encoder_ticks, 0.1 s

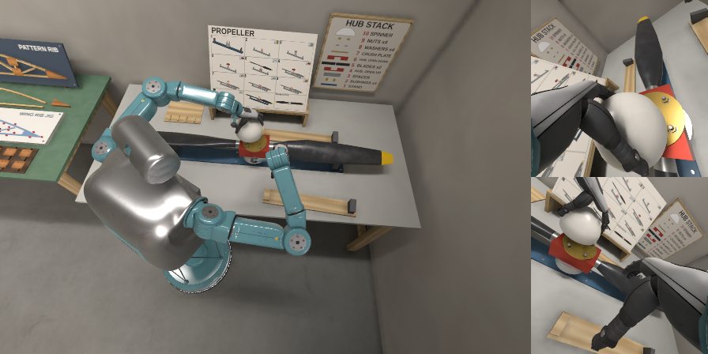R joints 76 69 -39 126 79 -89 35, 451 -289 293, 0 0 -100, 97 26 0, 96, tips 15 -22 118, 21 115 118, 4 117 120. L joints 113 8 -99 79 79 -58 47, 578 -58 239, 0 0 -100, -86 50 0, 96, tips 16 25 117, 21 -107 123, 4 -109 124. Torso joints 276. Base. Camera -63 -521 1199, 42 23 -88, 55 -83 4
2916,2837,1608,3483,2945,1032,2451,96,15,-22,118,21,115,118,4,117,120,3336,2143,918,2945,2950,1384,2583,96,16,25,117,21,-107,123,4,-109,124,276,0,0,2048

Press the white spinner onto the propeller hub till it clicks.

2916,2837,1608,3483,2945,1032,2451,96,15,-23,118,21,115,118,4,117,120,3337,2143,918,2945,2950,1384,2583,96,14,3,123,19,-80,127,5,-94,126,276,0,0,2048
